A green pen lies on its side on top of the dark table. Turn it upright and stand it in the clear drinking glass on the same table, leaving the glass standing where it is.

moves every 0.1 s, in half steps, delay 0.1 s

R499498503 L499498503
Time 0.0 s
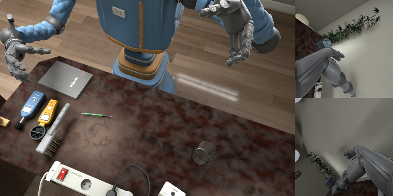C559 R411641367595496469469476408096t517487622i529606624m506607625r482607621e388692467 L540580337441490420430458558096t517513622i529394624m506393625r482393621e601630386

Lm500502500
Lm500519499r501511502
L502496504m500544486r504542495
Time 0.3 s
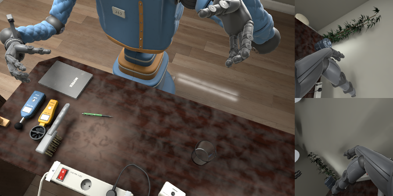C559 R410641367595496469469476408096t517487622i529606624m506607625r482607621e388692467 L539580337441490420430458557096t517513622i529394624m506398625r482395621e601630386

R501496502 Li500501500m500556464r505564468
Lm500544457r504554450
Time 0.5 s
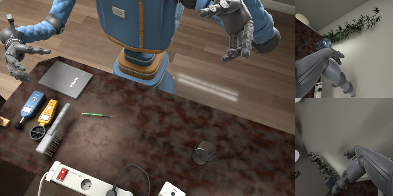C559 R410641367595496469469476408096t517487622i529606624m506607625r482607621e388692467 L540580337441490420430458558081t517513622i529394624m506436611r486434616e601630386

Lm500520467r501527455
hold
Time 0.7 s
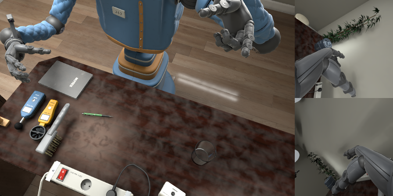C559 R411641367595496469469476408096t517487622i529606624m506607625r482607621e388692467 L540580337441490420430458558071t517513622i529395624m506455583r487461578e601630386

Lm500502493r500501492
Li500501501m500501496r500499495
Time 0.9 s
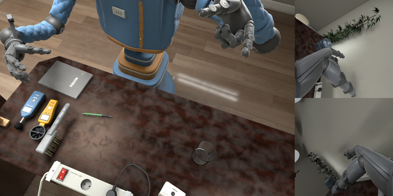C559 R411641367595496469469476408096t517487622i529606624m506607625r482607621e388692467 L540580337441490420430458558071t517513622i529395624m506456578r487461571e601630386

L490506502501502497500t500494502i499511502m500500497e503500501
L478520501502504495500t500489502i498517500r500499497e507496506
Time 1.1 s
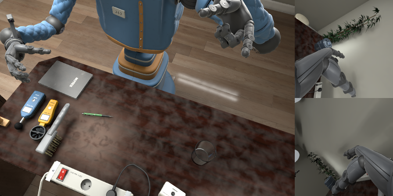C559 R411641367595496469469476408096t517487622i529606624m506607625r482607621e388692467 L539580337440490420430458558069t517512622i529397624m506457576r487460568e601630386

L465534500502508490500t500488502i499514499e504500505
L454548501505510487500t500489500i499510493
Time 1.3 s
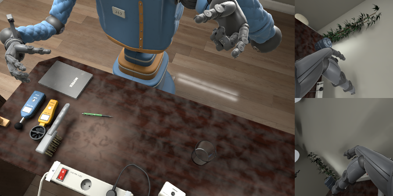C559 R411641367595496469469476408096t517487622i529606624m506607625r482607621e388691467 L535584336438493422430460559053t517503624i527411624m506456575r487460567e602629387

L445558498505514482500t500490494i499510486
L438566499506516480500t500491491i499511486
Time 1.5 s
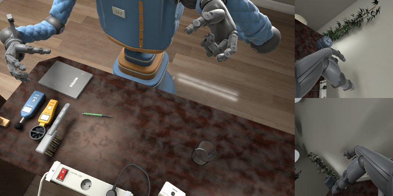C559 R411641367595496469469476408096t517487622i529606624m506607625r482607621e388691467 L529591336434499425430464562044t517497623i527417618m506456575r487460567e601631386

L435570500507518477500t500489485i499510490
L434570503509518476500t500489488i499510497
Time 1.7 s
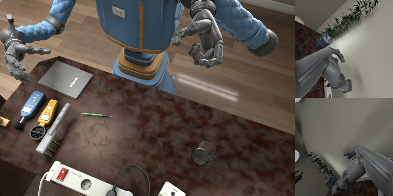C559 R411641367595496469469476408096t517487622i529606624m506607625r482607621e388691467 L522600336429507430432468566034t517490616i527424610m506456575r487460567e599634385

L436570504509518476500t500489492i500504499
L437570506509518476500t500491498i500502500
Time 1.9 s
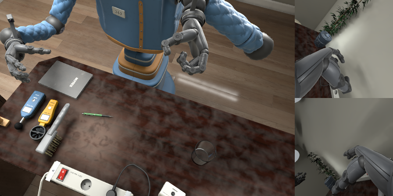C559 R411641367595496469469476408096t517487622i529606624m506607625r482607621e388691467 L514608336426516435433471569024t517483609i526429609m506456575r487460567e596636382

L440572509508520474500t500495498i499507498m500500498r500500499
L441574511508520474500t500499499i500502500m500500499r500499500
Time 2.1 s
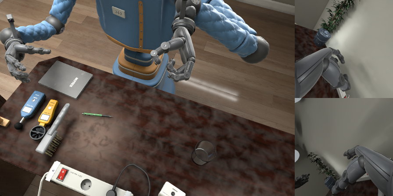C559 R410641367595496469469476408096t517487622i529606624m506607625r482607621e388691467 L507616337423525441436476573020t517479608i526430609m506456575r487460567e593638381

L444576512508520474500t500498499i500501500
L446576511510522474500t501500500i500501500m500500501
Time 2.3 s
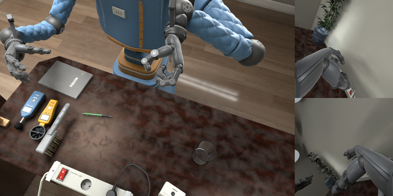C559 R411641367595496469469476408096t517487622i529606624m506607625r482607621e388691467 L501626338422535448440479577018t517479607i526432608m506456574r487459566e590641379

L448574512510522474500t501492498i500508497m500500498r500500498
L452576515508520474500t500499500i500500501m500500501r500501500
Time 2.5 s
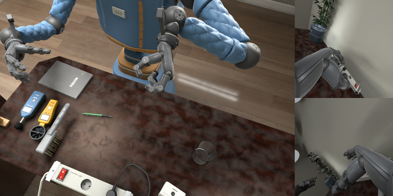C559 R410641367595496469469476408096t517487622i529606624m506607625r482607621e388691467 L495635340422544456444482581015t518477607i526434608m506456574r487459566e587643378

L454576516508520474500i500497501
L457574517509520472500
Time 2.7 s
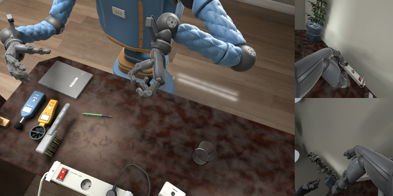C559 R410641367595496469469476408096t517487622i529606624m506607625r482607621e388691467 L490644342424553464449485585014t518475607i526433609m506456575r487460566e584645377

L462576517509520472500
L464576518510520474500
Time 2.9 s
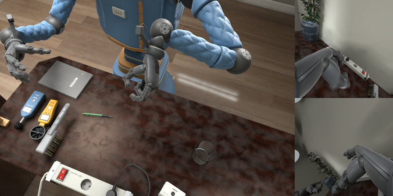C559 R410641367595496469469476408096t517487622i529606624m506607625r482607621e388691467 L485653343428563472454487588016t518476607i526431609m506456575r487460566e581647376

L469576518508520474500
L471576517508520474500
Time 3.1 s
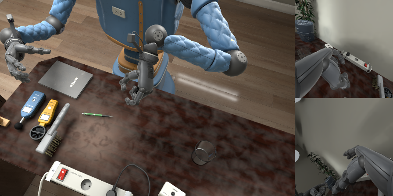C559 R410641367595496469469476408096t517487622i529606624m506607625r482607621e388691467 L482662346432571479460488591016t518476607i526431609m506456575r487460566e578650375

L471578519510522474500
L476580519510522474500
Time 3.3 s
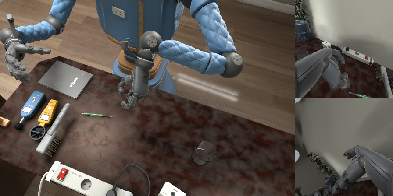C559 R410641367595496469469476408096t517487622i529606624m506607625r482607621e388691467 L479671348438578487466488594016t518476607i526431609m506456575r487460566e575652375

L480582520508520474500
L480584520508520474500
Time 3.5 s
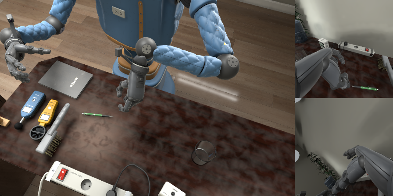C559 R410641367595496469469476408096t517487622i529606624m506607625r482607621e388691467 L477681350446584495473488596016t518476607i526431609m506456575r487460566e573654375

L483580516507516477500
L486570513505512482500
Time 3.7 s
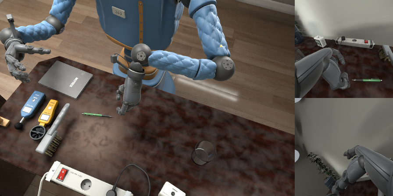C559 R410641367595496469469476408096t517487622i529606624m506607625r482607621e388691467 L475690352454589501478488597017t518477607i526431609m506456575r487460566e569656374

L488556507504508489500
L489540500
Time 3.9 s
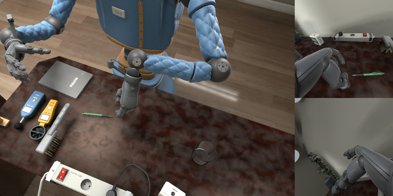C559 R410641367595496469469476408096t517487622i529606624m506607625r482607621e388692467 L473697353458591504481487597017t518477607i526431609m506456575r487460567e567658375

L493522499
L498508501
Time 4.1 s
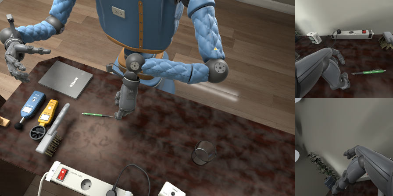C559 R410641367595496469469476408096t517487622i529606624m506607625r482607621e388692467 L472700352458591504481487597017t518477607i526431609m506456575r487460567e566659375

hold
hold
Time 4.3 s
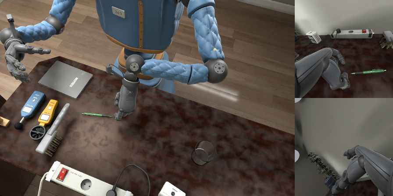C559 R410641367595496469469476408096t517487622i529606624m506607625r482607621e388691467 L472701352458591504481487597017t518477607i526431609m506456575r487460567e566660375

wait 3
L503494501
hold
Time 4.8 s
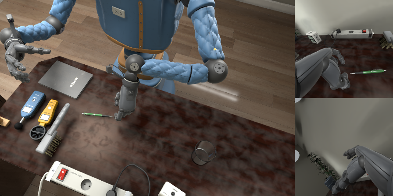C559 R410641367595496469469476408096t517487622i529606624m506607625r482607621e388692467 L472701352458591504481487597017t518477607i526431609m506456575r487460567e567660375

L501494502
hold
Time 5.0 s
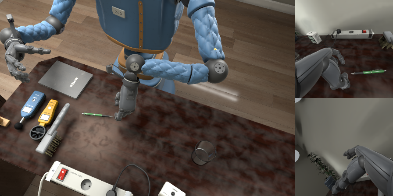C559 R410641367595496469469476408096t517487622i529606624m506607625r482607621e388692467 L473700352458591504481487597017t518477607i526431609m506456575r487460567e567659375

hold
L487508501
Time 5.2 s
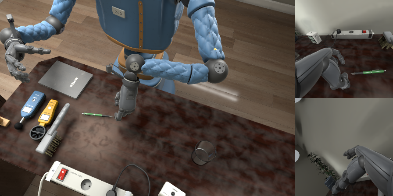C559 R410641367595496469469476408096t517487622i529606624m506607625r482607621e388692467 L472700352458591504481487597017t518477607i526431609m506456575r487460567e566659375

L472522501
L459542501
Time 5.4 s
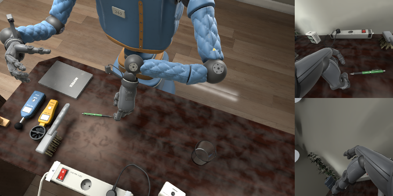C559 R410641367595496469469476408096t517487622i529606624m506607625r482607621e388691467 L469703352458591504481487597017t518477607i526431609m506456575r487460567e563661375

L454554501
L464552503
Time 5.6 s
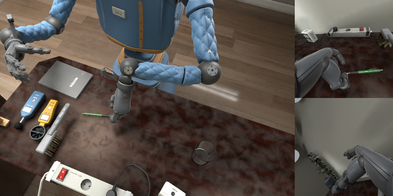C559 R410641367595496469469476408096t517487622i529606624m506607625r482607621e388692467 L464709352458591504481487597017t518477607i526431609m506456575r487460567e558664376

L477540503
L487528501
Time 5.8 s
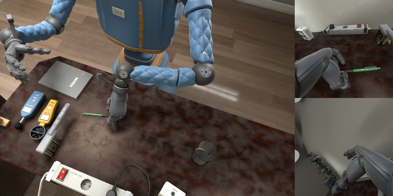C559 R410641367595496469469476408096t517487622i529606624m506607625r482607621e388692467 L461714352458591504481487597017t518477607i526431609m506456575r487460567e556666376

L490518502
L495512502
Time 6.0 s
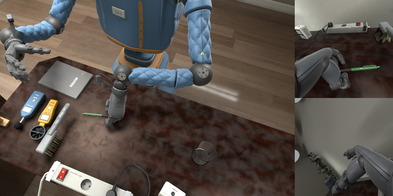C559 R410641367595496469469476408096t517487622i529606624m506607625r482607621e388691467 L460716352458591504481487597017t518477607i526431609m506456575r487460567e554667377

L496508502
hold
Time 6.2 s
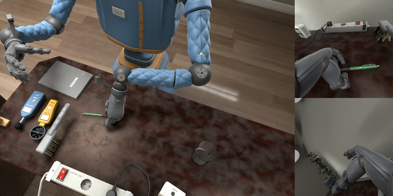C559 R410641367595496469469476408096t517487622i529606624m506607625r482607621e388691467 L460717352458591504481487597016t518477607i526432608m506456575r487460567e554668377

hold
Lt500498501i500502501
L502502504t500496501i500504501
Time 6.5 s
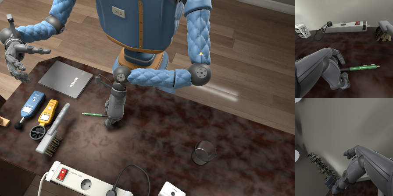C559 R410641367595496469469476408096t517487622i529606624m506607625r482607621e388691467 L460717352458591504481487597016t518476607i526432608m506456575r487460567e554668377

Lt500495500
Li500504501
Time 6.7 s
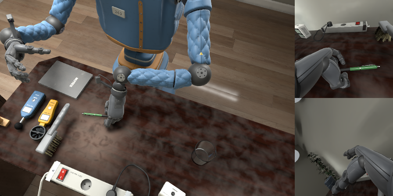C559 R410641367595496469469476408096t517487622i529606624m506607625r482607621e388691467 L460717352458591503481487597012t518473608i526434609m506456575r487460567e554668377

Li500505500
Lt500498500
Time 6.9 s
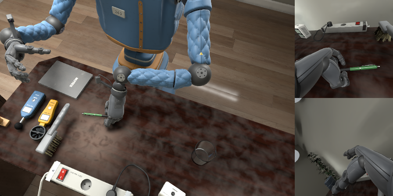C559 R410641367595496469469476408096t517487622i529606624m506607625r482607621e388692467 L460717352458591503481487597009t518472607i525436609m506456575r487460567e554668377

Lt500498500i500505500
Lt500498500i500504500
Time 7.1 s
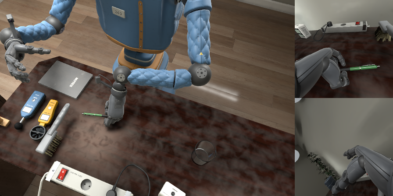C559 R410641367595496469469476408096t517487622i529606624m506607625r482607621e388692467 L460717352458591503481487597006t518470608i525439608m506456575r487460567e554668377

Lt500497500i500504501
Li500504501
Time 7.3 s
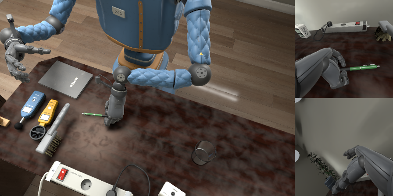C559 R410641367595496469469476408096t517487622i529606624m506607625r482607621e388692467 L460718352458591504481487597004t518469607i525442608m506456575r487460567e554668377

Lt499497500i499504500
Lt499496500i499505500
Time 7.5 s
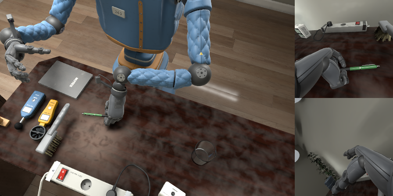C559 R410641367595496469469476408096t517487622i529606624m506607625r482607621e388691467 L460717352458591504481487597001t518468607i525444609m506456575r487460567e554668377

Li499505500
Lt500501500i500499500
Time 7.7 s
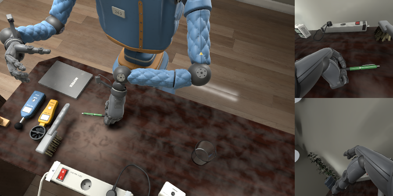C559 R410641367595496469469476408096t517487622i529606624m506607625r482607621e388691467 L459717352458591504481487597000t517467607i525447609m506456575r487460567e554668377

Lt500499499i500501498m500500499r500499499
Lt501496498i500503497m500500497r500500497
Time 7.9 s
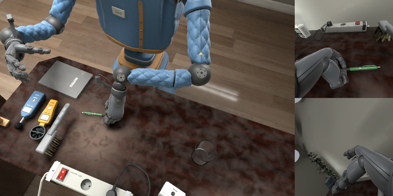C559 R410641367595496469469476408096t517487622i529606624m506607625r482607621e388692467 L460718352458591504481487597000t518467607i525446608m506456575r487460566e554668377

L501498502t500494498i499505497
L503490501m500500497r500500497
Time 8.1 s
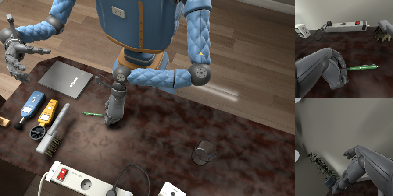C559 R410641367595496469469476408096t517487622i529606624m506607625r482607621e388692467 L459718352458591504481487597000t518467607i525447608m506456573r487460565e554668377

L503478501m500500497r500500497
L503468501t501496499i500503499m500500497r500500497
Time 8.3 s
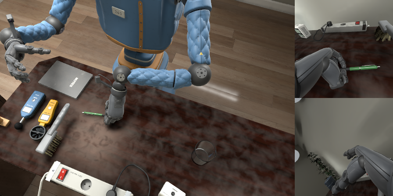C559 R410641367595496469469476408096t517487622i529606624m506607625r482607621e388692467 L460716352458591504481487597000t517466607i525447608m506456571r487460563e554667377

R502498504 L503462501499500498500t501498500i500502500m500500497r500500497
L506452499499500492500m500500497r500499498
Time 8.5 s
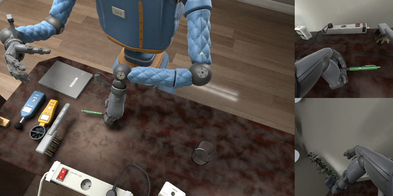C559 R410641367595496469469476408096t517487622i529606624m506607625r482607621e388692467 L460712352458591504481487597000t517466607i525446609m506456569r487460561e554665376

L511438495498500486500
L521426493499498478500t501497499i500503499
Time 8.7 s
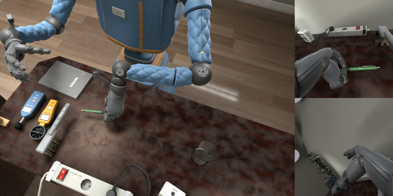C559 R410641367595496469469476408096t517487622i529606624m506607625r482607621e388692468 L461706352463593503480489597000t517466608i525446609m506456568r487459560e553662374

L532418488499498472500
L545416482499500468500i500504498e490416472
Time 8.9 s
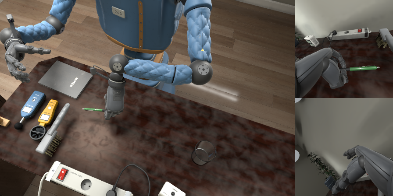C559 R410641367595496469469476408096t517487622i529606624m506607625r482607621e388692468 L465697350473596502478492597000t517466608i524447609m506456567r487459560e551656371

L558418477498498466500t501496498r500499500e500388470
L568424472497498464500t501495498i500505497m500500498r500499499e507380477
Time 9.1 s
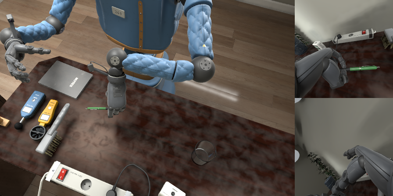C559 R410641367595496469469476408096t517487622i529606624m506607625r482607621e388692468 L471688348485599501477495597000t517466608i524447609m506456567r487459560e551644368

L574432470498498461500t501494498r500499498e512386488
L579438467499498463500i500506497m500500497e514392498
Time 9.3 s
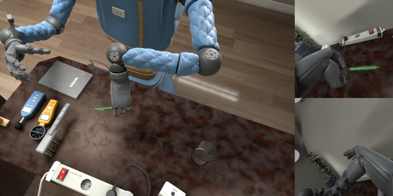C559 R410641367595496469469476408096t517487622i529606624m506607625r482607621e388692468 L477683345496600500476499597000t517466608i524447609m506456566r487458559e552637367

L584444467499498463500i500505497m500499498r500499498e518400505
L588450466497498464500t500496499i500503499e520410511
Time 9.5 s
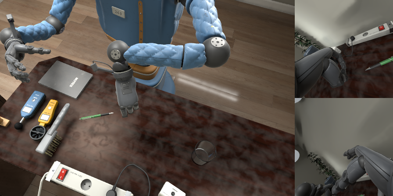C559 R410641367595496469469476408096t517487622i529606624m506607625r482607621e388692468 L489675340514599500476504597000t518462607i524451607m506456564r487458558e555619367

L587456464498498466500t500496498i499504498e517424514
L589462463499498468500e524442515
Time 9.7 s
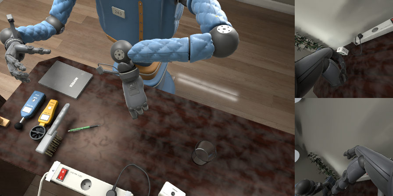C559 R410641367595496469469476408096t517487622i529606624m506607625r482607621e388692468 L499671336527596499476508597000t517462607i524451607m506455564r486457557e558611369

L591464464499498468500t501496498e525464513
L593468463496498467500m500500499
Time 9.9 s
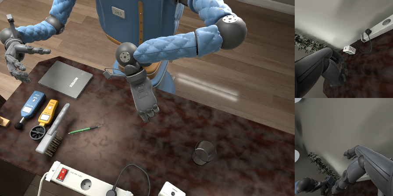C559 R410641367595496469469476408096t517487622i529606624m506607625r482607621e388692468 L507668333535594499476510597000t517462606i524451607m506455564r486457557e560608370

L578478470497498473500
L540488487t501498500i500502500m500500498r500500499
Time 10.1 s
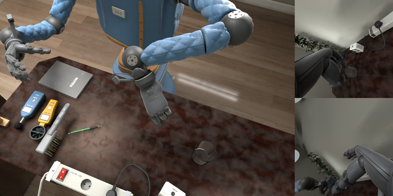C559 R410641367595496469469476408096t517487622i529606624m506607625r482607621e388692468 L519664328548588498477515596000t517462606i524451607m506455563r486457557e565605372

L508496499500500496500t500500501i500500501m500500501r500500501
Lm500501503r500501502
